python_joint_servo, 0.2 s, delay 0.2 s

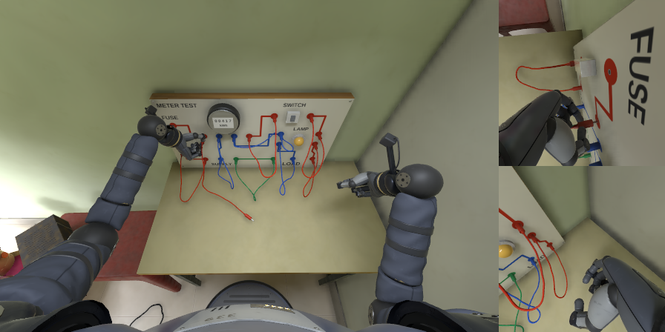R joints 3 14 19 128 27 -105 72, 449 -292 192, 24 66 -71, 50 -71 -50, 17, tips 17 24 107, 17 69 108, 7 43 74, -10 40 66, -22 39 60. L joints 33 26 -21 92 47 -83 143, 638 170 196, 55 -75 -35, 7 -39 92, 1, tips 16 -35 106, 18 -56 108, 6 -45 63, -10 -43 56, -22 -42 51. Torso joints 749. Base. Head 0 52. Camera 125 0 694, 62 0 -78, 0 -100 0
right.servo_j([0.053, 0.247, 0.330, 2.230, 0.479, -1.840, 1.256])
right.gripper.move(0.017)
right.move_thumb(0.017, 0.024, 0.107)
right.move_index(0.017, 0.069, 0.108)
right.move_middle(0.007, 0.043, 0.074)
right.move_ring(-0.010, 0.040, 0.066)
right.move_little(-0.022, 0.039, 0.060)
left.servo_j([0.577, 0.447, -0.358, 1.597, 0.823, -1.444, 2.492])
left.gripper.move(0.001)
left.move_thumb(0.016, -0.035, 0.106)
left.move_index(0.018, -0.056, 0.108)
left.move_middle(0.006, -0.045, 0.063)
left.move_ring(-0.010, -0.043, 0.056)
left.move_little(-0.022, -0.042, 0.051)
torso.move(0.749)
base.move(0.000, 0.000, 0.000)
head.move(0.000, 0.901)

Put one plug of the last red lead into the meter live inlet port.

right.servo_j([0.055, 0.247, 0.328, 2.226, 0.477, -1.838, 1.256])
right.move_middle(0.007, 0.044, 0.073)
right.move_ring(-0.010, 0.041, 0.065)
right.move_little(-0.021, 0.039, 0.059)
left.servo_j([0.600, 0.436, -0.363, 1.560, 0.822, -1.437, 2.478])
left.gripper.move(0.000)
left.move_thumb(0.020, -0.052, 0.097)
left.move_index(0.023, -0.038, 0.096)
left.move_ring(-0.010, -0.043, 0.055)
left.move_little(-0.021, -0.042, 0.051)
head.move(-0.001, 0.901)
